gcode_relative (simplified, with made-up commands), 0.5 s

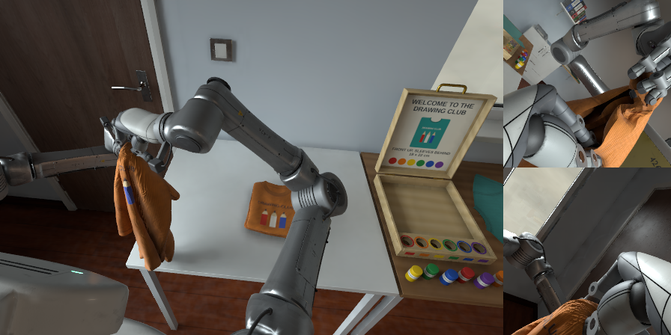R 467 104 442, 17 47 -87, 30 82 50, 0, tips 17 41 135, 27 54 136, 8 57 136, -11 52 132. L 457 126 337, -99 -10 0, -10 99 0, 0, tips 17 -40 136, 24 -53 135, 9 -52 136, -11 -52 132. Base. Camera 25 -223 863, 71 7 -70, 13 -99 4

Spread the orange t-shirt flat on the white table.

T2 G91 G1 X0.0 Y0.0 Z0.0 A0.0 B0.0 C0.0 S0.2
